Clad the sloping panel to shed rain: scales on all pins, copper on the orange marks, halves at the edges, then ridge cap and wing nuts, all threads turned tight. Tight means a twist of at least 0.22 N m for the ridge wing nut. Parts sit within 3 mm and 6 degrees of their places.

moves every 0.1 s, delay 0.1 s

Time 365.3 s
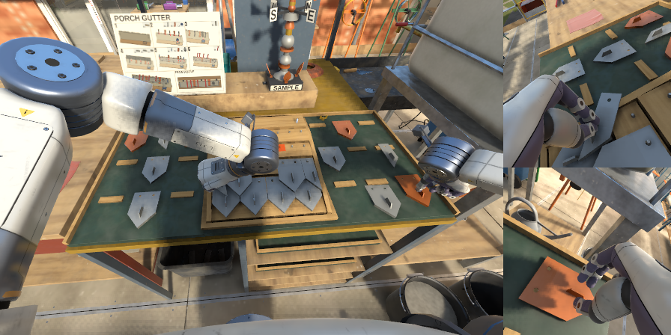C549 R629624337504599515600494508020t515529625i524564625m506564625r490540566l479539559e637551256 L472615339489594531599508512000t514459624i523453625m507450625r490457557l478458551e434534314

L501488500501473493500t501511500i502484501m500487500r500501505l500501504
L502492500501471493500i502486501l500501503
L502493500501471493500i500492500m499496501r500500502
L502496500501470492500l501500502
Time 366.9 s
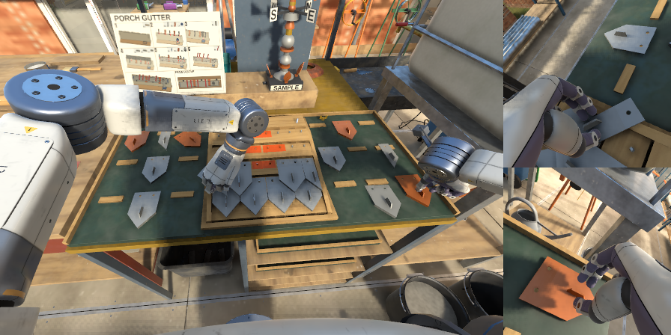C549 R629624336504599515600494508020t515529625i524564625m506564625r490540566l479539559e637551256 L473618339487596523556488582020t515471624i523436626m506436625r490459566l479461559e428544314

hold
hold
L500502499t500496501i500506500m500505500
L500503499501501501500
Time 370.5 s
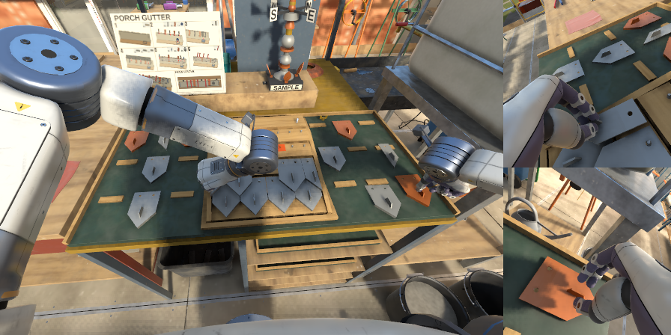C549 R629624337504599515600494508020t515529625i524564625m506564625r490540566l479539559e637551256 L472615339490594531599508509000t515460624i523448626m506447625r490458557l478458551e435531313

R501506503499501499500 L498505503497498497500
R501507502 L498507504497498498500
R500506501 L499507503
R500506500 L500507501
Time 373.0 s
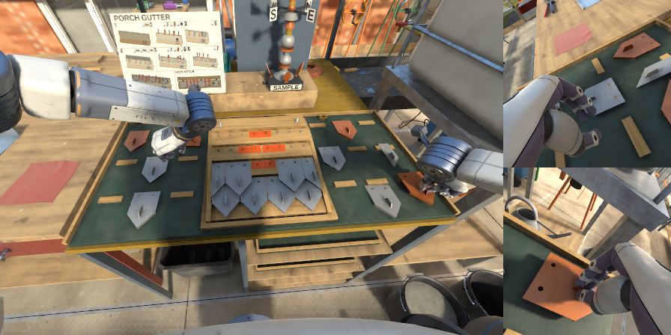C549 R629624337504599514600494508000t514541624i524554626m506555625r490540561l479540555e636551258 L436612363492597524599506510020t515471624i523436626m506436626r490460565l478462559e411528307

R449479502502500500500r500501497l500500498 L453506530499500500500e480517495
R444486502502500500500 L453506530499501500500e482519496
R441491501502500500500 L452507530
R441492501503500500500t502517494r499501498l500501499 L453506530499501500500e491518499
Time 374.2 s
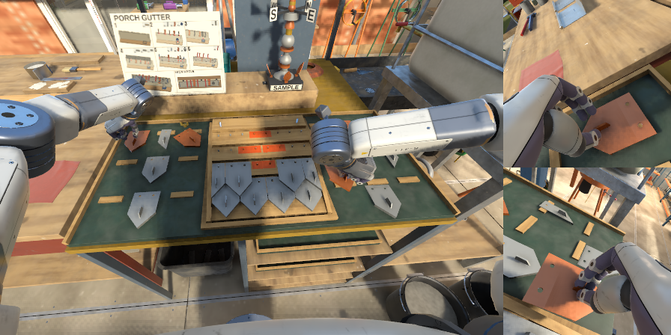C549 R558609339505597525599493507000t514541625i524554626m506555625r490543556l478542551e603535307 L385623395493598519600506508020t515471624i523436626m506436626r490460566l478461559e407553309

R440498501502500501500e437476530
R441498501503500500500e436483525
R441498501503499500500e435485519
R440499501502499500500e436491515
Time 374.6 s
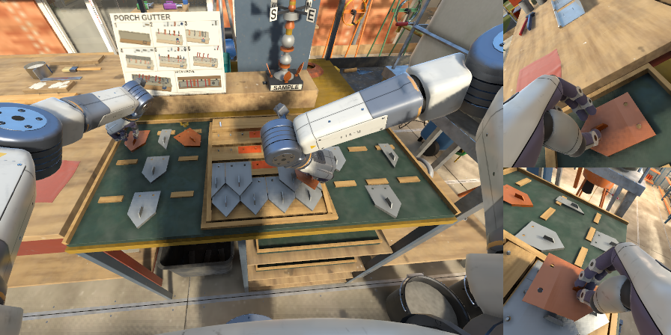C549 R537609340506596529599492506000t514541625i524554626m506555625r490543556l478542551e583529316 L385623395493598519599506508020t515471624i523436626m506436626r490460566l478461559e408553309

R441499501502500501500e441497510
R444501501502500501500e447507508
R457510502502500500500
R474519503
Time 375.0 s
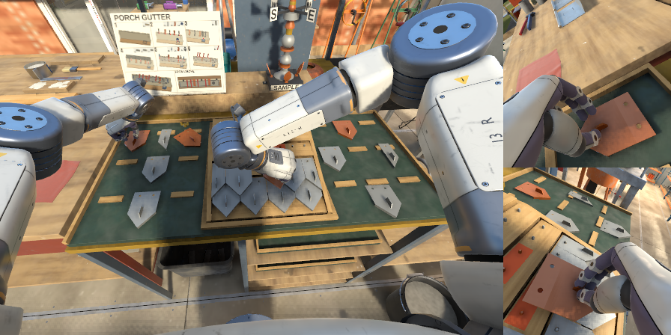C549 R514609341505595531599492507000t514541625i524554626m506555625r490543556l478542551e559528321 L385624395493598519599506508020t515471624i523436626m506436626r490460566l478461559e408553309

R489517503
hold
hold
R501499499501499501500
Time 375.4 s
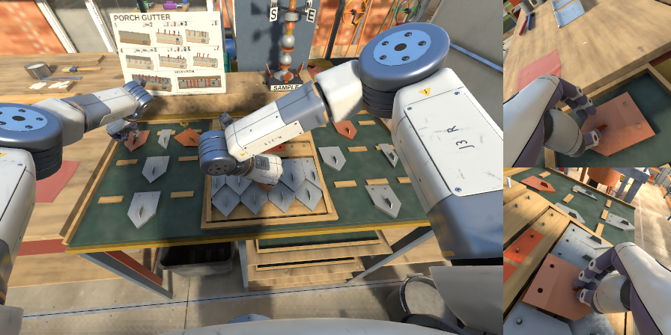C549 R509614341506595532599492506000t514541625i524554626m506555625r490543556l478542551e551533322 L385624395493598519599506508020t515471624i523436626m506436626r490460566l478461559e408553309

hold
hold
hold
R500503503496505502500 L501504501
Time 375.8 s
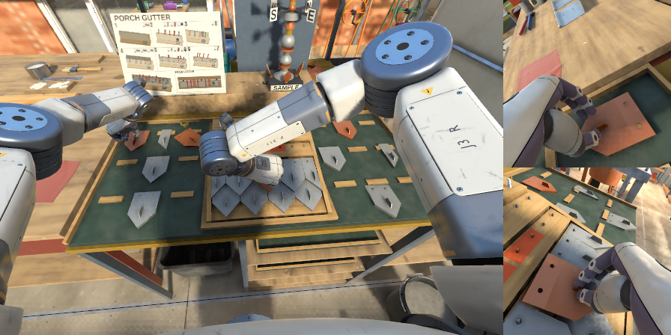C549 R509614341505594533599493507000t514541625i524554626m506555625r490543556l478542551e551533322 L385624395493598519599506508020t515471624i523436626m506436626r490460566l478461559e408553309

R500505505493508503500 L501507502
R500507505494507503500 L501508503
R500507504 L500507502
R500507501 L500506501
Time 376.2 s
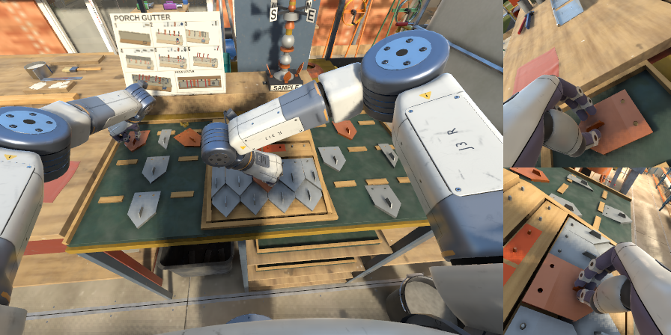C549 R509617343504597526600496499000t514541625i524554626m506555625r490543556l478542551e553535323 L385626396493598519599506508020t515471624i523436626m506436626r490460566l478461559e409555309

R499506500 L500505499
R499504500 L500503500
R500502501
Rt503517493m499492496
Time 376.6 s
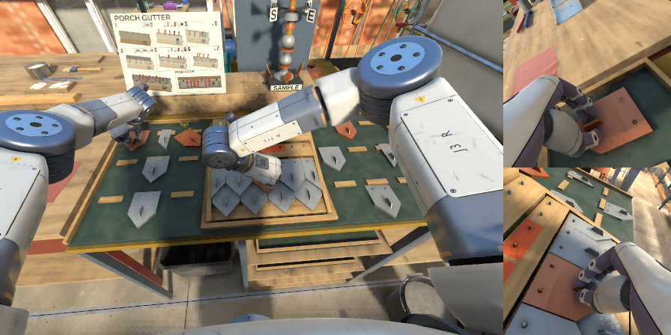C549 R509619343504597526600496499000t514541625i524554626m506555625r490543556l478542551e552537323 L385628396493598519599506508020t515471624i523436626m506436626r490460566l478461559e410557310

hold
L500500499
hold
hold
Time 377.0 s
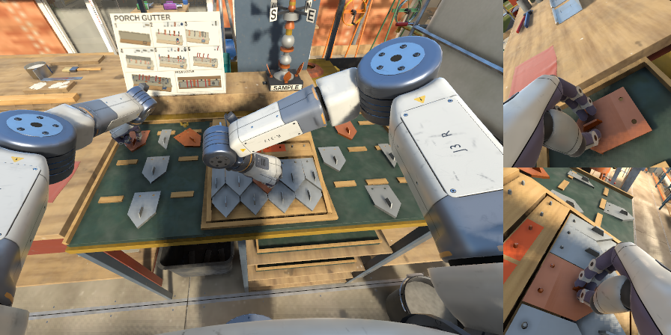C549 R509619343504597526600496499000t514541624i524554626m506555625r490543556l478542551e552537323 L386628396493598519599506508020t515471624i523436626m506436626r490460566l478461559e410557310

R500500500t502509497i498495498m500496498 L500501500500501499500t500495500i500506500m501505500
Rt500500501i500499500m500499500 L500502500
Rt500498500i500502500m500502500 L500502500500500499500t500495500i500506500m500506500
R500498500t500496500i500504500m500504500 Lt500495500i500506500m500506500
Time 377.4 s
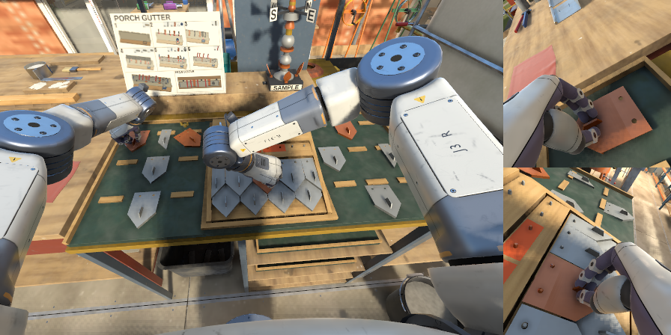C549 R509619343504597526600496499000t514540625i524554626m506555625r490543556l478542551e552537323 L385628396494598519600505508011t515467624i523441626m507440626r490460566l478461559e410557310

R500491500t500489499i501511500m500511500r500499502l500499501 Lt500495500i500506500m500506500
R502483502t501489499i500510500r500498506l501497503 Lt500495500i500507500m500506500
R513477510t501493499i500506499m500504500r500499505l500498504 Lt500495500m500505500
R526477520499499500500t501498500i499501500r500499503l501499506 Lt500498499m500501499
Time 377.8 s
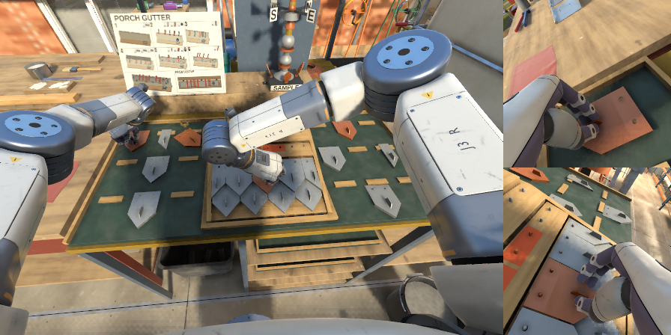C549 R510614344504597526600496499020t514530624i525564626m506566625r490541559l478540553e553535323 L385628396494598519600505508001t515462625i524446627m507446626r490460566l478461559e410557310

R537482530r500500502l501499505 Lt501492497i499505498m499503498r500500499
R542489534499499499500r500500502 Lt501485494i498508496m499506496r500500497l501499498
R544492536499499499500r500500502l500500502 Lt502482493i498509496m499508496l501499497
R544492535r500500502 L500499500r500500497
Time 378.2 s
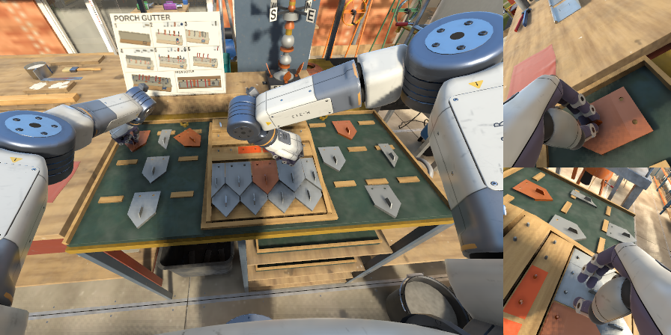C549 R524608355504597524600496501020t515529624i524564626m506564625r490541563l479539558e565530321 L385629396494598519600505508000t515461624i524448626m506447625r490460564l479461558e410557310

R543492534500498500500r500500502l500500501 L500490500r500500497l501500498
R544492535500498499500r500500502 L502479499i497510496r500500497l501500498
R544493534r500500502 L516471494501500500500r500500497l500500498
R544492534500499500500 L532470487502500500500
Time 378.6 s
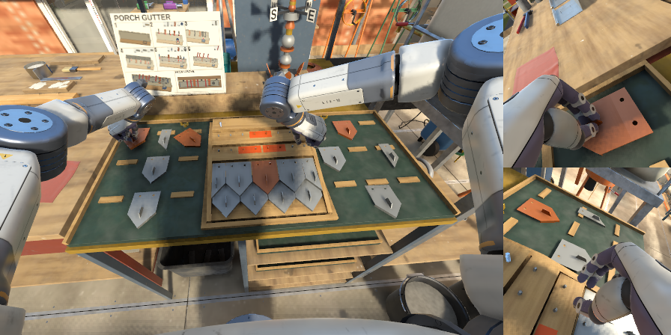C549 R542605369504597523600495503020t515529624i524564626m506564625r490540565l478539559e578528317 L387624396494598519600505508000t515461624i524448626m506447625r490460561l479461555e409554309

R544493534500499500500e517498493 L546475482502500501500r500499497l500500498
R545496535499498500500 L552480480502500501500
R544504535 L555484480502500500500
R543513534500499499500e511518500 L555484480502500500500r500499498l500499499
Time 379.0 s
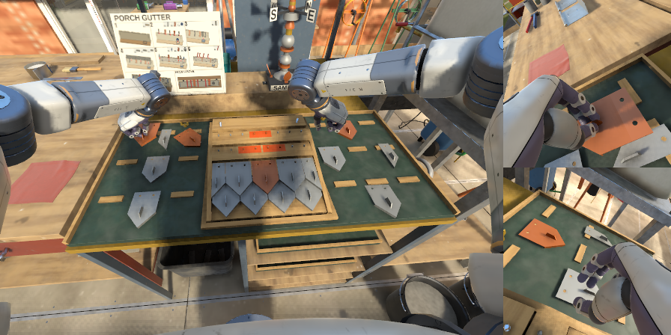C549 R560602384503598522600496505020t515529624i524564626m506564625r490540566l479539559e585528315 L405614389493597522600505508000t515461624i524448626m506447625r490459558l479460553e405543307

R542517534500499499500e509525502 L556485480502500500500
R542519533e505525503 L557485479502500501500
R542519533500499500500 L557485479502500501500r499499499l500499499
R542519533500498499500 L557484479502500500500
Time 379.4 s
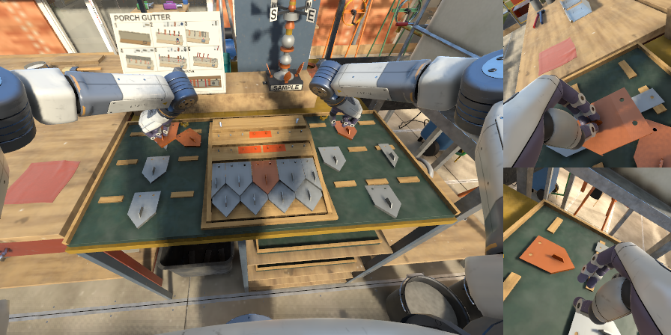C549 R577609397504598521600495506020t515529624i524564626m506564625r490540566l479539559e588537316 L427608381492596525599506508000t515461624i524448626m506447625r490458556l478459552e408537308

R541519533 L556484479502500500500
R538520531 L555486479502500500500
R529525524500499500500 L555491480503500500500
R517528515 L556497480502499501500
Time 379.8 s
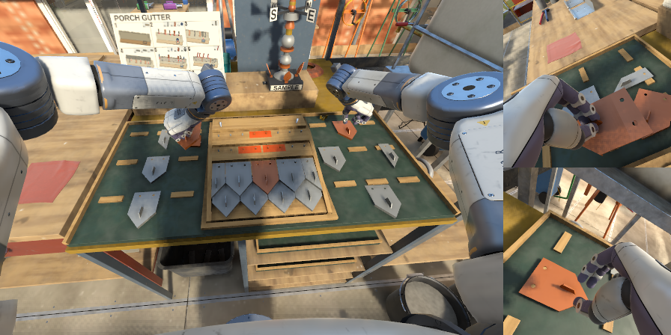C549 R594617409504598520600494508020t515529624i524564626m506564625r490540566l479539559e584547318 L449602372492595529599506508000t515461624i524448626m506447625r490457556l478459551e418533310

R507520507 L556502479502499501500
L557504478502500501500
L556504478503500500500
L557504478503500500500e541511504
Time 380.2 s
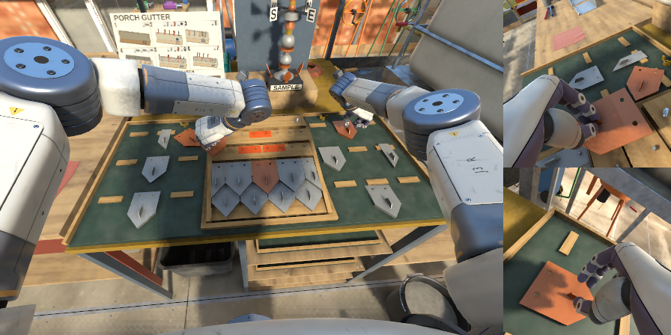C549 R597623412504598520599494509020t515529624i524564626m506564625r490540566l479539559e580554320 L472603364490594532599507509000t515461624i524448626m506447625r490457556l478459551e432534313

R499500500 L556505479e539524504
L554507481502500501500e539530502
L540515487e531534501
L525522494502500500500
